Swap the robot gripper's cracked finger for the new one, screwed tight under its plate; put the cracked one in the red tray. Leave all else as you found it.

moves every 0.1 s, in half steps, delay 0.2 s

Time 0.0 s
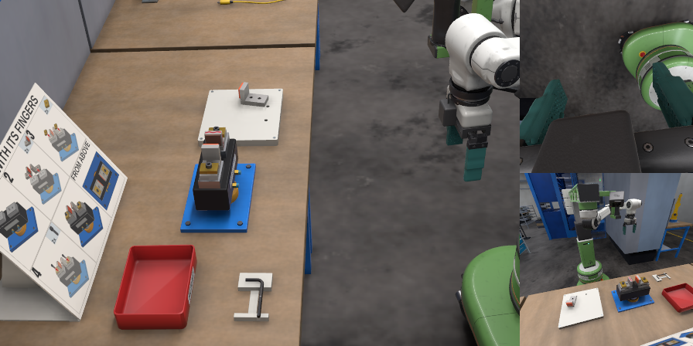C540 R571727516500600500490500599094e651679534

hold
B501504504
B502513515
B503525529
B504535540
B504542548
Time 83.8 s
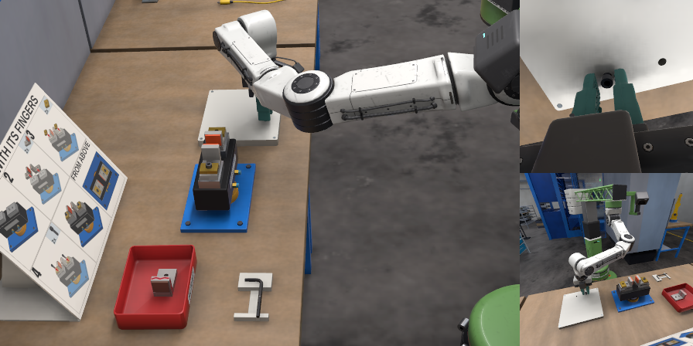C540 R480780636500600499518501598019e507719558

R500500500500500500481
hold
hold
hold
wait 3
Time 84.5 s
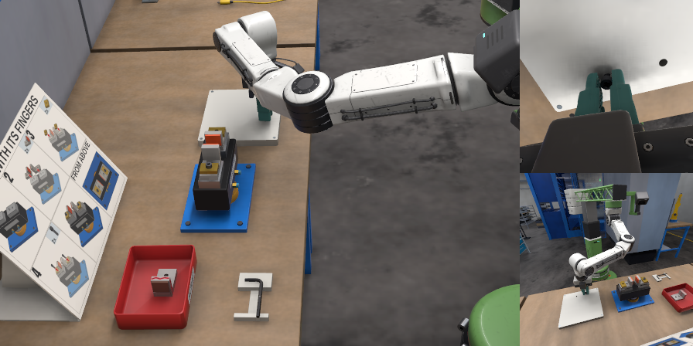C540 R481780636500600499518501598012e507719558

hold
R500478500
R500454497500496500500e494472491
R492432484500478500500e491460479
R481424464500456500500
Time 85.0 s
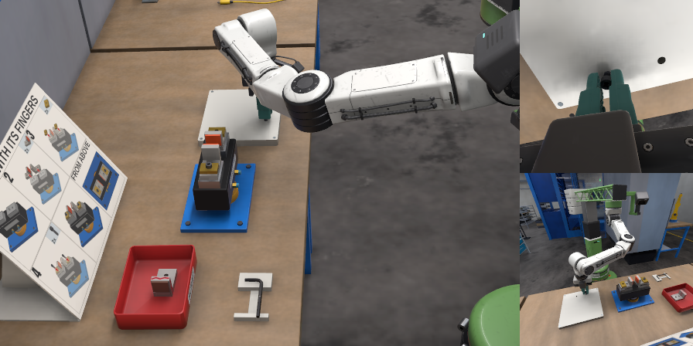C540 R480777636500600500518500598012e507718558

R471422445500430500500
R464428430500410500500
R460434422500400500500e495476439
R460442422500398500500e496470440
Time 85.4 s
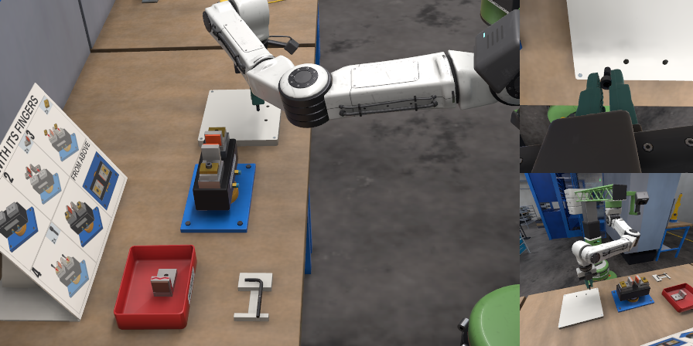C540 R476761627500600500479500598012e505711551

R460446422500400500500
R460452422500400500500
R459456421500398500500
R459460421500398500500e503480455
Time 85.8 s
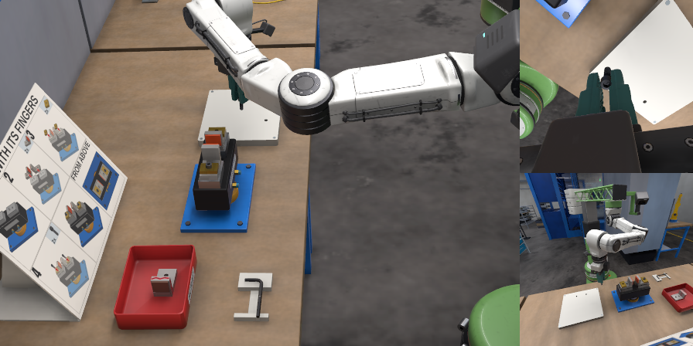C540 R468749610500600500418500558012e504705539

R459464424500400500500
R462472426500404500500
R471488442500424500500
R479504460500448500500
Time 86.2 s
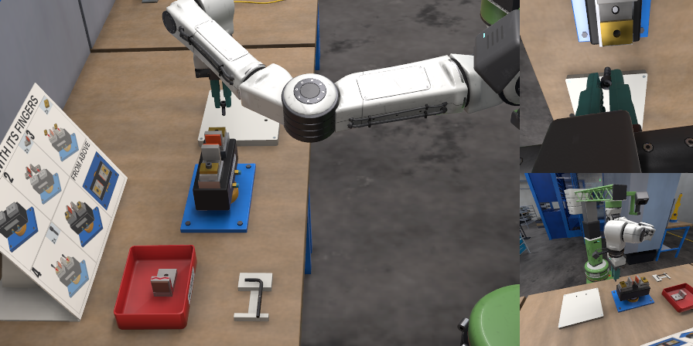C540 R459741594500600500401500488012e505702529

R490514480498472499500
R497516493
R502510501
hold
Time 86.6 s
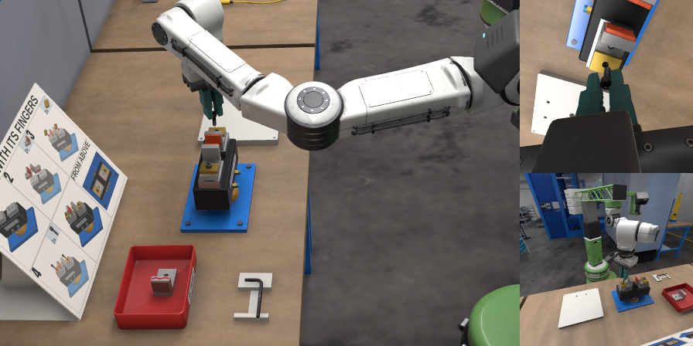C540 R456742586500600500411500455012e506703524

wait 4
R502500501
hold
hold
hold
R502506501500494500500e501496496
R502512504500490500500e501504498
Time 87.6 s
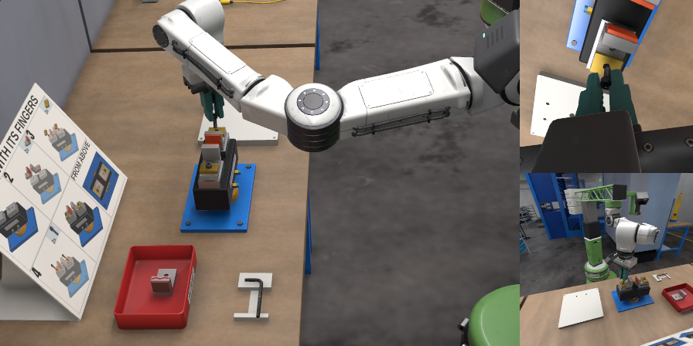C540 R456743586500600500410500456012e506704524

R500516503e502508497
R500518503
R500512500
hold
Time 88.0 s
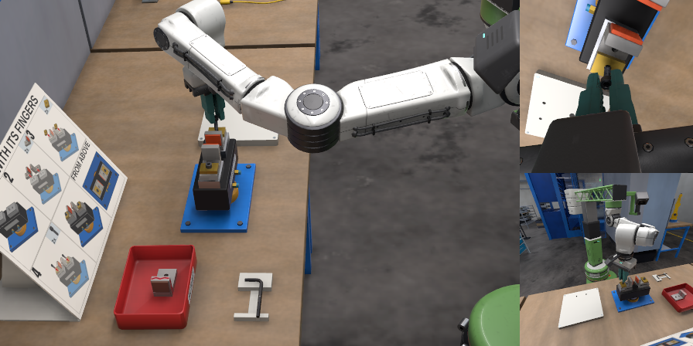C540 R456745587500600500412500452012e506705524

hold
R501508498
R500516497
R498518499
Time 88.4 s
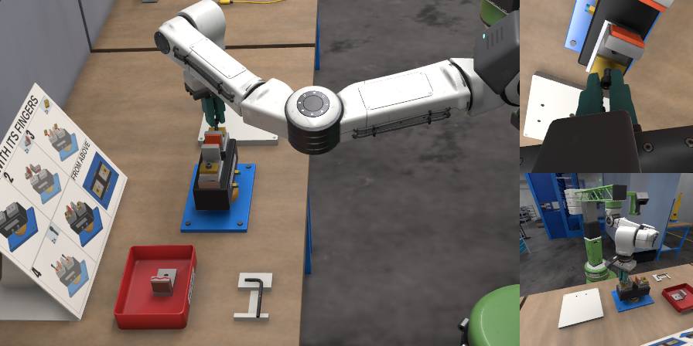C540 R456747587500600500412500452012e506706524

R500516500
R500510500
hold
hold
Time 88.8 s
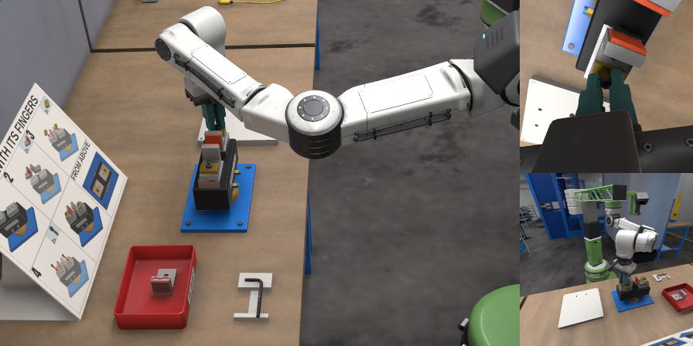C540 R456751587500600500412500452012e507708524

R502502501500548500500
R502502501500598500500
R500502500500620500500e501490496
R500502500500622500500
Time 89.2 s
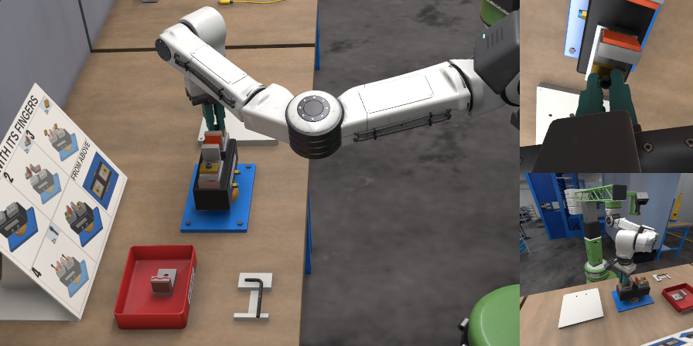C540 R456751587500600500404500473012e507708524

R500502500500624500500
R499502502500624500500e501488496
R497502500500624500500
R497502500502624501500
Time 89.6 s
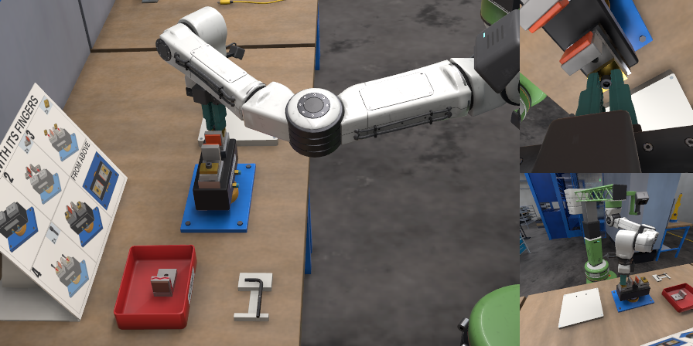C540 R456751586500600500418500558012e507706523

R497502500502622501500e501494496
R496502502502622501500
R496502502502624501500
R498502503500624503500e499494502
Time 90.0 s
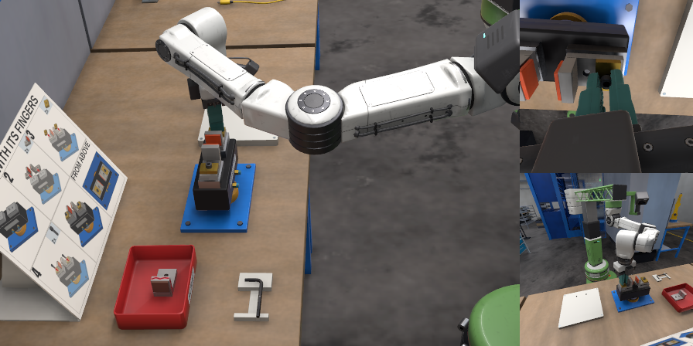C540 R456751586501600500493500600012e507704522

R496502505500622503500
R496502505502624501500e499492502
R496502505502624501500
R498502506502624501500e500494500
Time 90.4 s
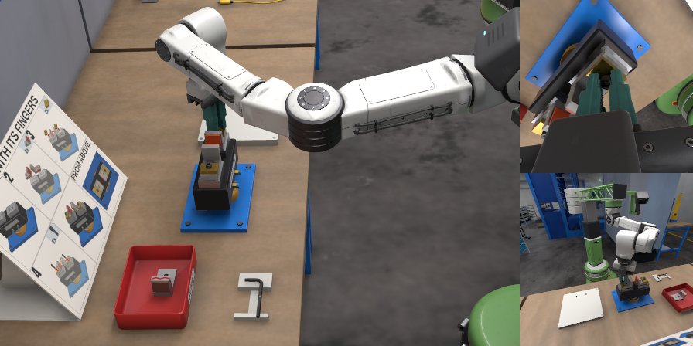C540 R456751586501600499573500568012e507703522

R498502506502624501500
R498502506502624501500
R501502506502624501500e501494496
R501502506503624500500
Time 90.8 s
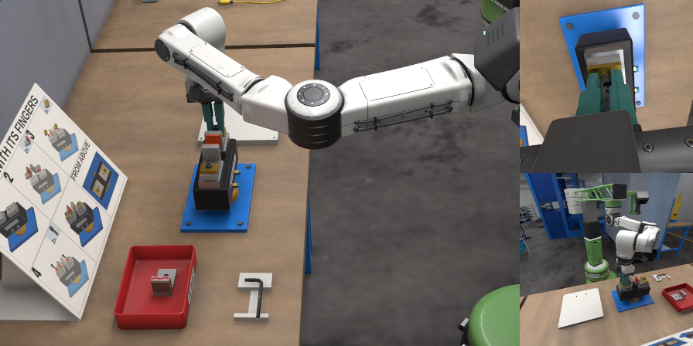C540 R456751586501600499599499485012e507701522

R501502506503624500500
R501502506503622500500e499496502
R501502506502622501500
R502502504500624500500
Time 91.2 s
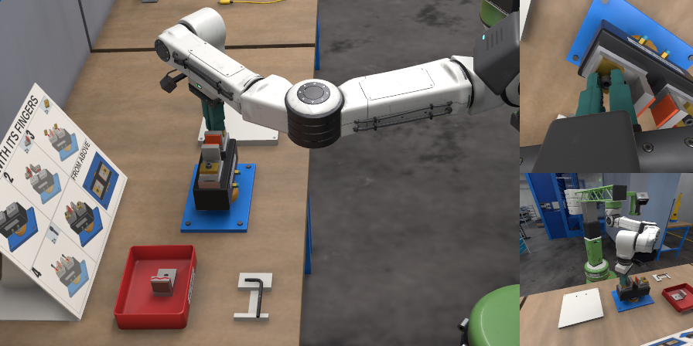C540 R456751586500600499550500414012e507701522

R502502504501624498500e501498498
R502502504501616498510
R502502504501574498506
R502502504500528500500
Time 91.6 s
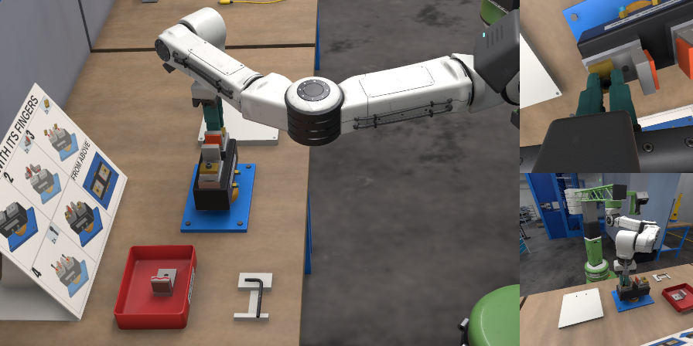C540 R456751586500600500465500406012e507700522

hold
hold
hold
hold
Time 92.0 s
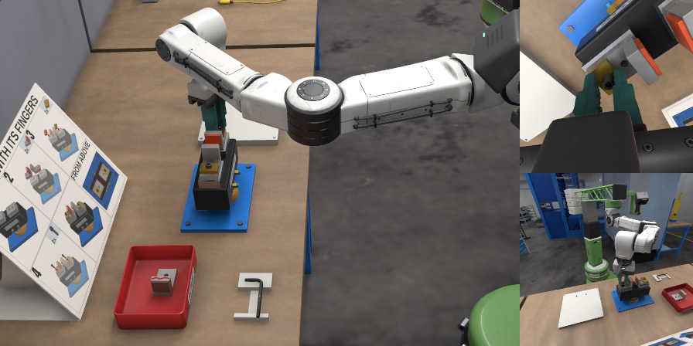C540 R456751587500600499445499416018e506700522

hold
R500498500500452500500
R500498500500402500500e501502498
R500500500500380500500
R500498500500376500500e500500500
R500498500500376500500
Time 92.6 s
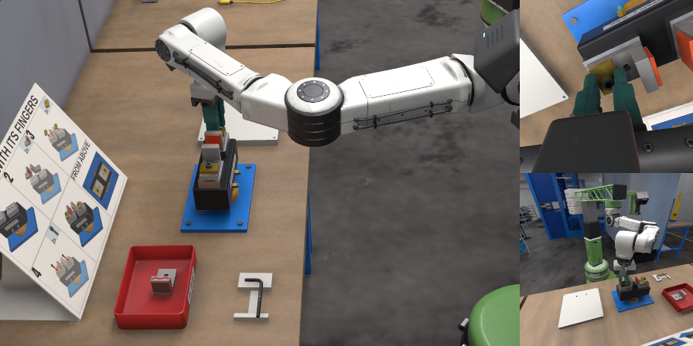C540 R456751587500600500477500403018e506700522

R501498498500378500500
R501500498500378500500e500504500
R500500500500378500500
R502498501500378500500e499498502
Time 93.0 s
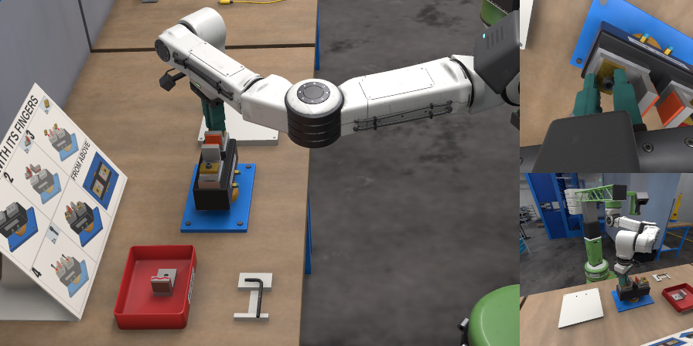C540 R456751587500600500562500421018e507701522

R502500501500376500500
R500498500500376500500
R500500500500378500500e500502500
R500500500500378500500
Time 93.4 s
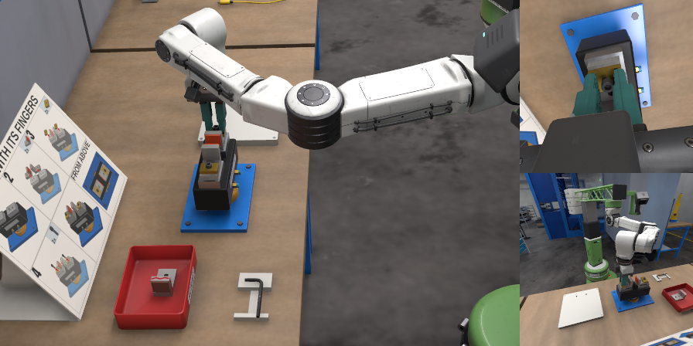C540 R456751587500600500600500499018e507702522

R500498500500378500500
R500498500500378500500
R500500500500378500500e499506504
R500498500500376500500
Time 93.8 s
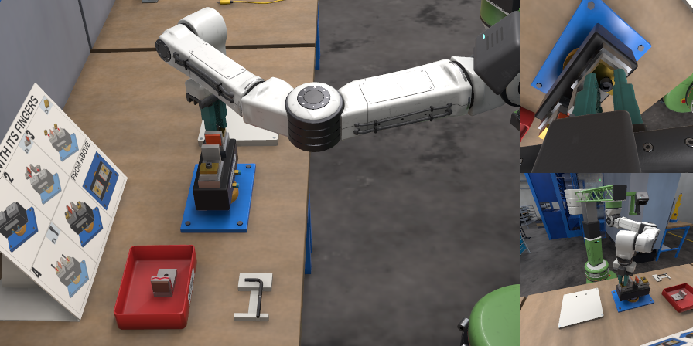C540 R456751587500600500563500578018e507703522

R502500501501376498500e501502498
R502502501501378498500
R500496500500378500500
R500498500500378500500e501504498
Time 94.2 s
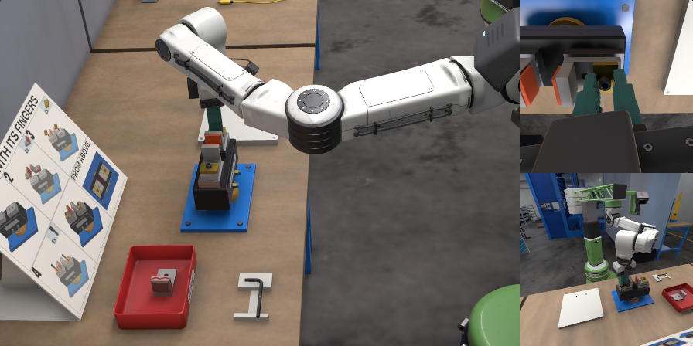C540 R456751587500600500478500598018e507704523

R501500498500386500482
R501498498500426500500
R500498500500472500500
hold
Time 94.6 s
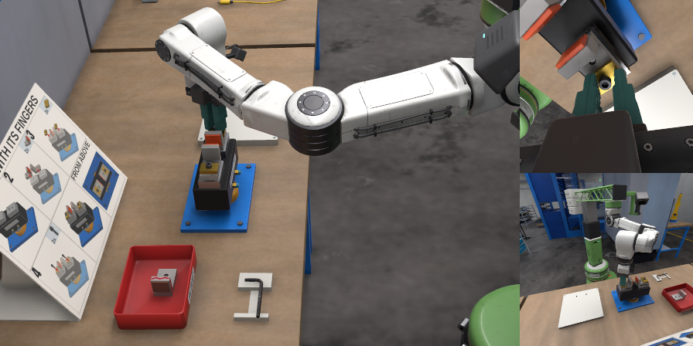C540 R456751587500600500411500546018e507705523

R500500500
hold
R499500502500508500500
R499500502500550500500
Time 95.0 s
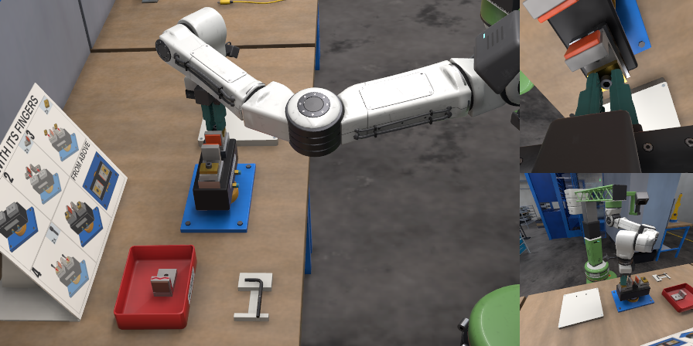C540 R456751586500600500406500535012e507706523

R499500502502596501500
R499500502502618501500e501490496
R499500502502624501500
R499500502500626503500
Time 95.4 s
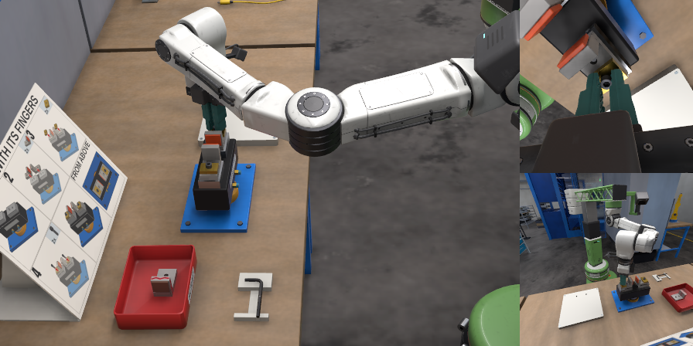C540 R456751586501600500423500564012e507706523

R498500503502626501500e499490502
R498500503500624500500
R498500503502624501500
R498500503502624501500e501492496
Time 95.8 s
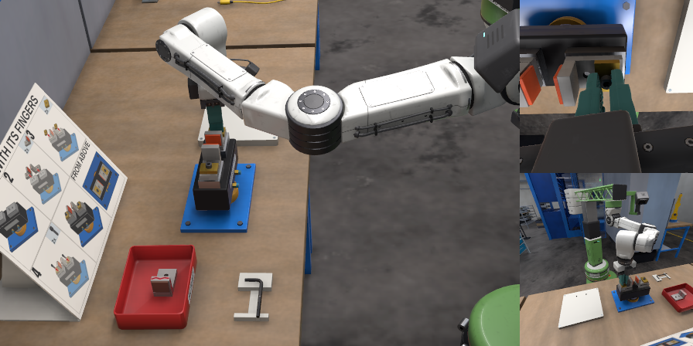C540 R456751586501600500502500600012e507704522

R498500503502626501500
R498500503502626501500
R498500506502626501500e501494498
R498500506502624501500
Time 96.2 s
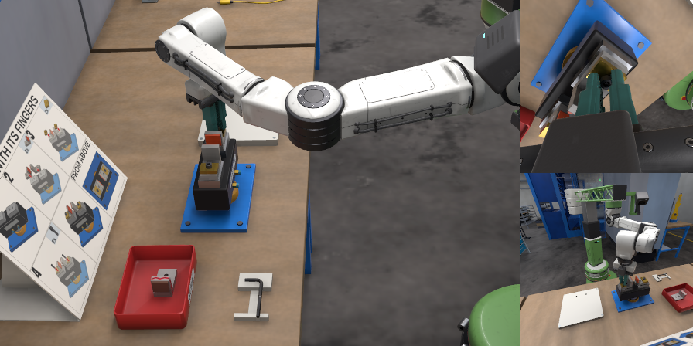C540 R456751586501600499579500561012e507702522

R498500506502624501500
R501500506502626501500e500498500
R501500506502626501500
R501500506503626500500e500492497
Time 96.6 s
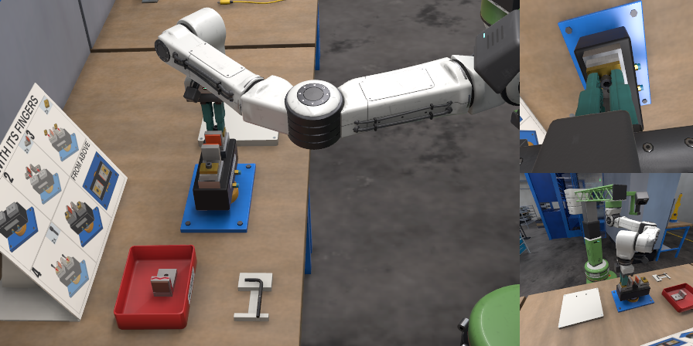C540 R456751586501600499597499476012e507701522

R501500506503624500500
R501500506503624500500
R502500504502626501500e500496500
R502500504500626500500
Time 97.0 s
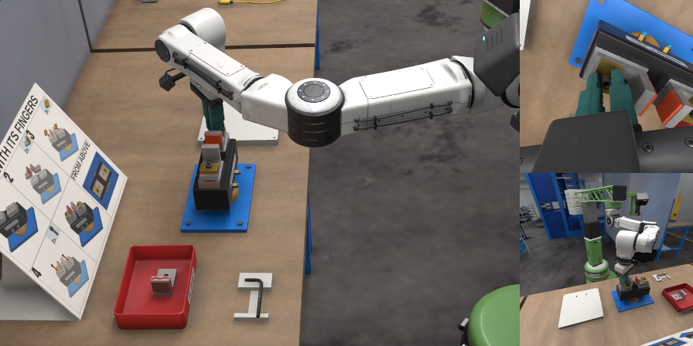C540 R456751586500600499542499409012e507700522

R502500504500618500510
R502500504501576498505
hold
hold
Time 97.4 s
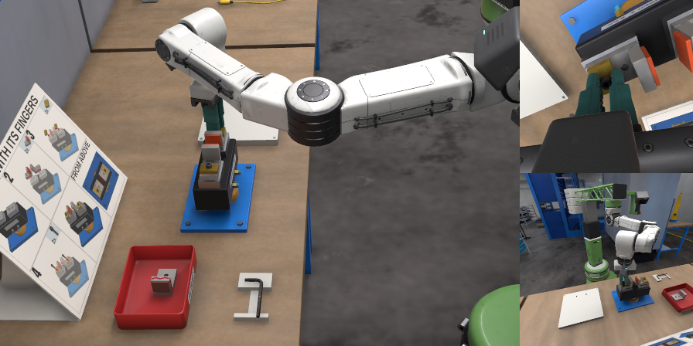C540 R456751586500600499456499410012e507700522

hold
hold
hold
hold
R500498500500452500500e501492496
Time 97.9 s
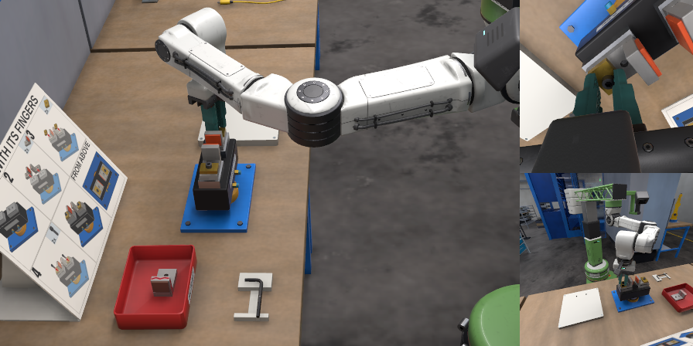C540 R456751587500600500445500416017e507700522

R500498500500402500500
R500498500500380500500
R500498500500378500500
R500502500500376500500e501504498
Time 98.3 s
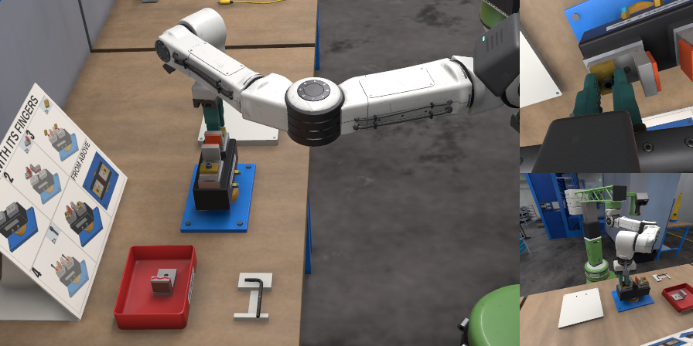C540 R456751587500600500488500401017e507700522

R502500501500376500500
R502500501500378500500e500500500
R500500500500378500500
R501498498500378500500
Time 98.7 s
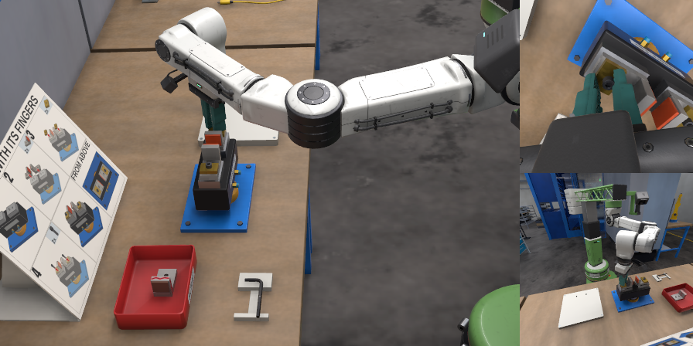C540 R456751587500600500570500429017e507701522

R500500500500378500500e500500500
R500500500500376500500
R500498500501376498500
R502498501501378498500e499508504
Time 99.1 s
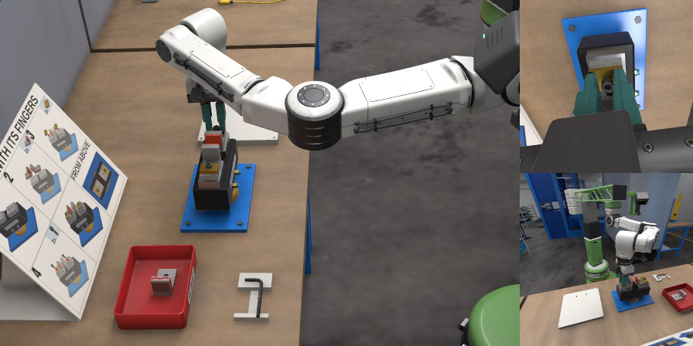C540 R456751587499600500599501510017e507702522

R500500500500378500500
R500500500500378500500e500502500
R500500500500378500500
R500498500500376500500
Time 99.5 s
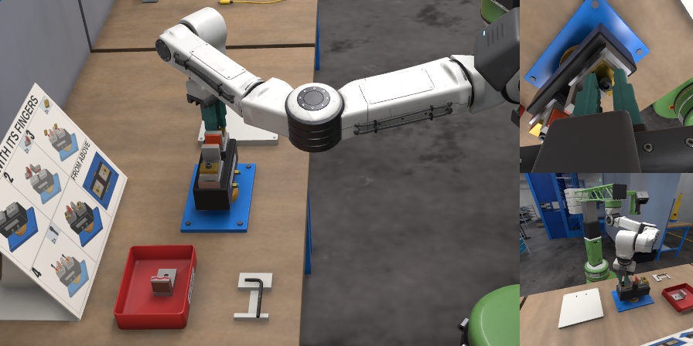C540 R456751587500600500554500584017e507703522

R502498501501376498500e499506504
R501500498501378498500
R500500500500378500500e501504498
R500502500500378500500
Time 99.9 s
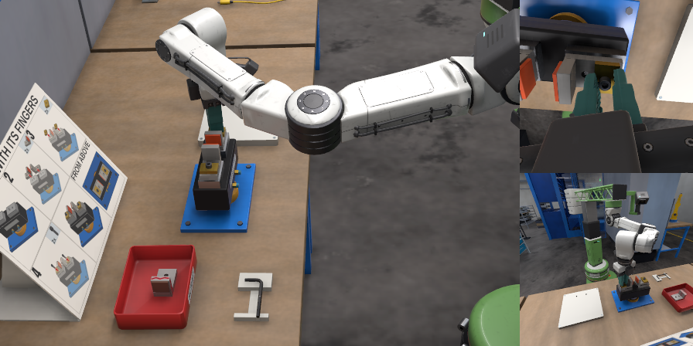C540 R456751587500600500467500595017e507704523

R500498500500386500483
R500498500500426500500
hold
R500500500500496500500
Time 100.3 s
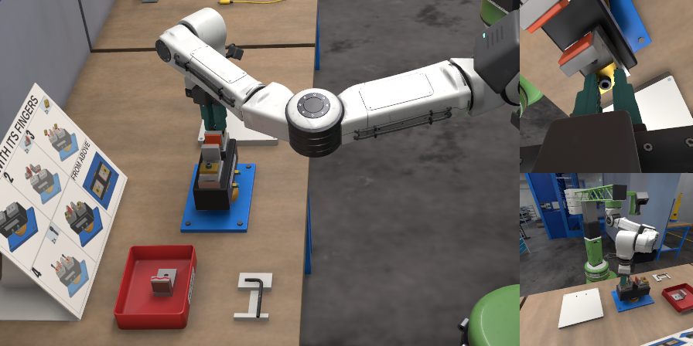C540 R456751587500600500408500540017e507706523

hold
hold
R499498502500508500500
R499500502500550500500e501488496
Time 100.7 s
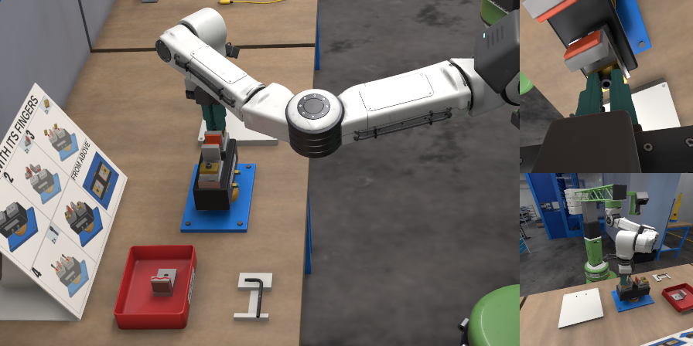C540 R456751587500600500406500535012e507707523

R499500502502596501500
R497500500502618501500
R497500500502624501500e501488496
R497500500500626503500
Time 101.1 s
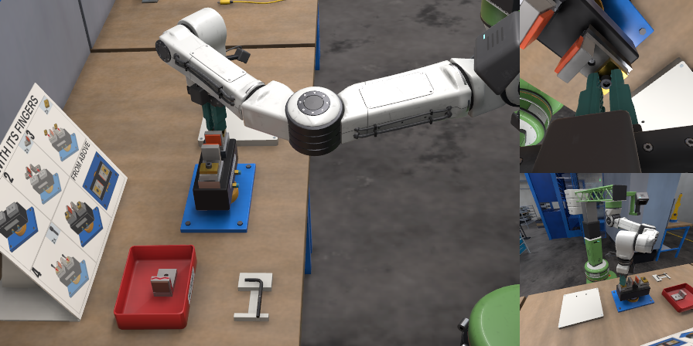C540 R456751586501600500431501572012e507705523

R496500502500626503500
R496500502500624503500
R498500503502624501500e499494502
R498500503502624501500
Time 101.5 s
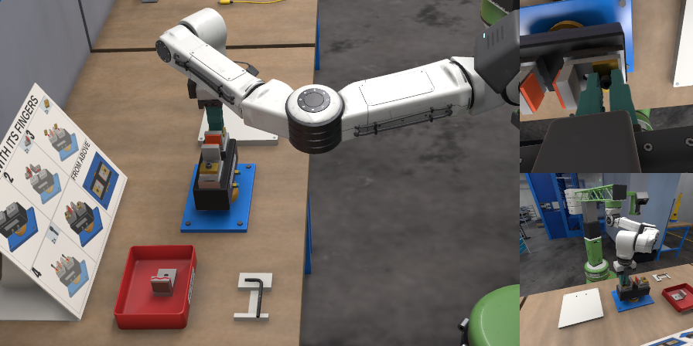C540 R456751586501600500513500599012e507704522

R496500505502626501500e499492502
R496500505502626501500
R498500506502626501500e500494500
R499500504502624501500
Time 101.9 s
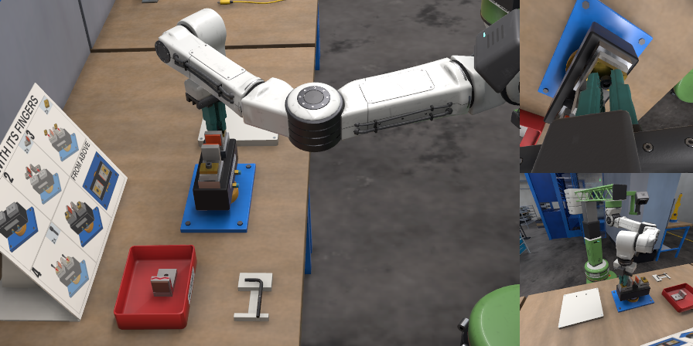C540 R456751586501600500586499551012e507703522

R499500504502624501500e500492500
R499500504502626501500
R501500506502626501500
R501500506503626500500e500496497
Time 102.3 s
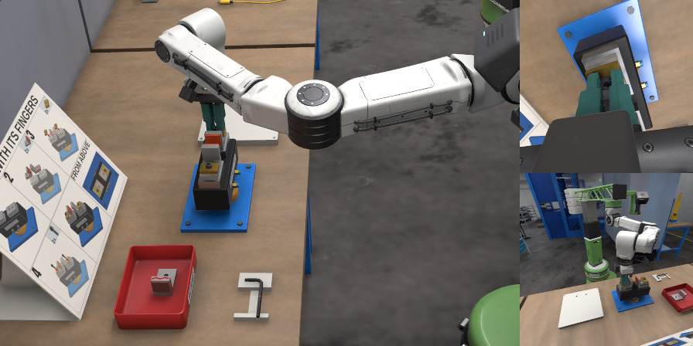C540 R456751586501600499594499465012e507701522

R501500506503626500500
R501500506502624501500
R502500504502624501500e500494500
R502500504501626498500
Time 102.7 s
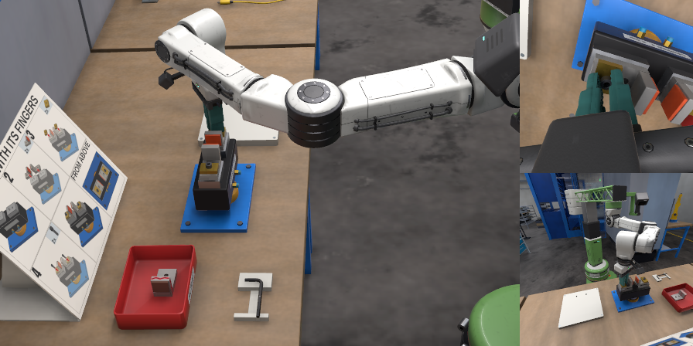C540 R456751586500600499531499405012e507700522

R502500504501618498510
R502500504500576500506
hold
hold
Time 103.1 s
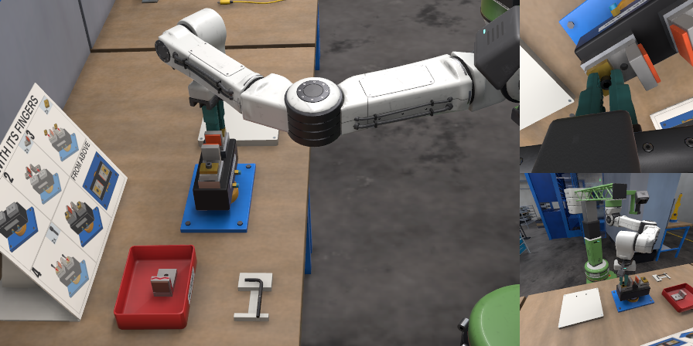C540 R456752586500600499450500413012e507700522

R500498503503502500500
hold
hold
R502500501
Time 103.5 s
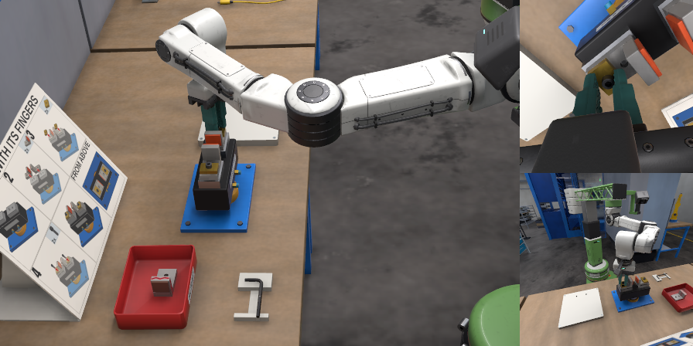C540 R456751587500600500445500416018e507700522

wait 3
R500500500500450500500
R500500500500400500500
R500500500498380499500e499502504
R500498500498378499500
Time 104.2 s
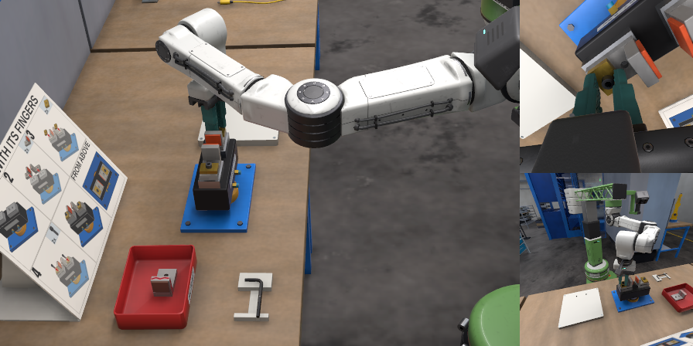C540 R456751587500600500457500410018e507701522

R500498500500378500500
R501500498500378500500e500506500
R500500500500376500500
R500498500500376500500e501504498
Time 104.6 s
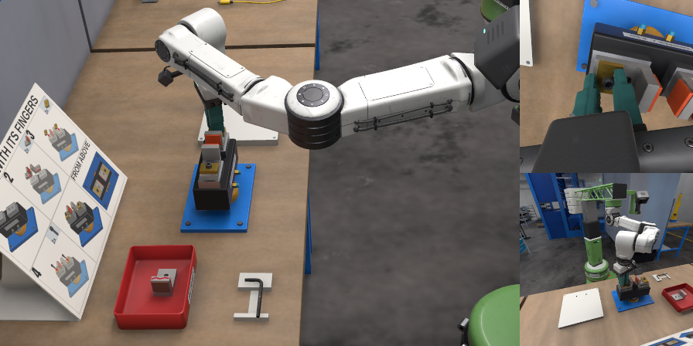C540 R456751587500600500542500409018e507702522

R502500501500378500500
R500498500500378500500e501504498
R502500501500378500500
R501500498500378500500
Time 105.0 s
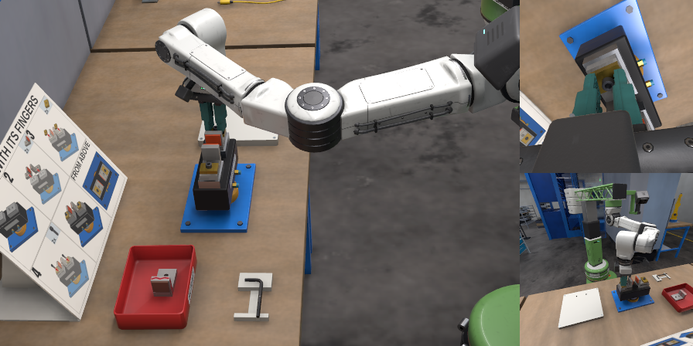C540 R456751587500600500597500477018e507703522

R502500501500378500500e499508504
R500498500500376500500
R500498500501376498500e499506504
R500500500501378498500
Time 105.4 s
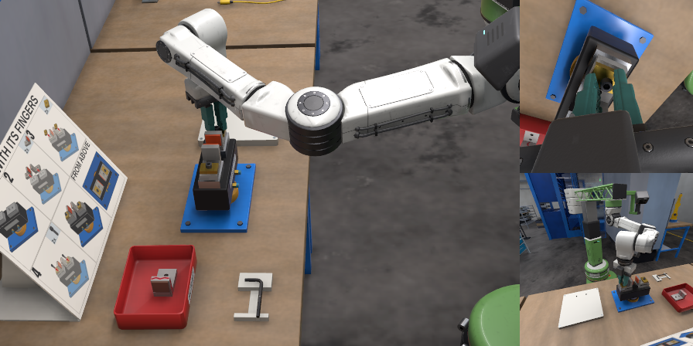C540 R456752587500600500579500562018e507705523

R500500500500378500500e499502502
R500500500500378500500
R501498498500378500500
R502498501500376500500
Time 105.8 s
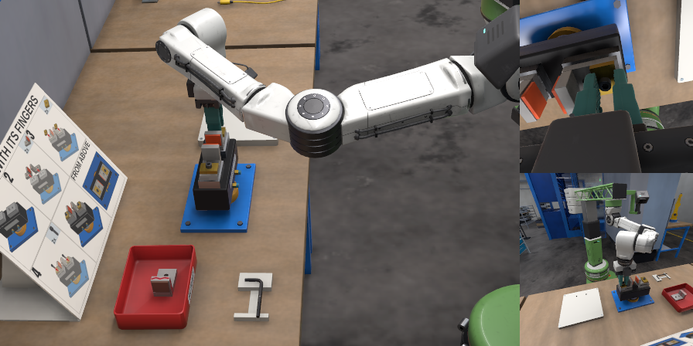C540 R456752587500600500501500600018e507706523

R500500500500376500500e500508503
R500500500500386500482
R500500500500428500500
R502500501500472500500
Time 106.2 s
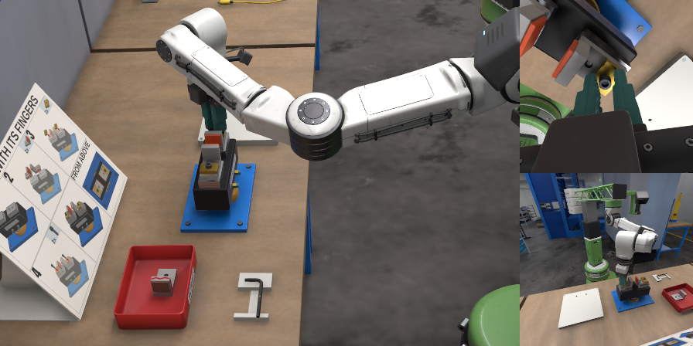C540 R456752587500600500422500563018e507709524

hold
hold
hold
hold
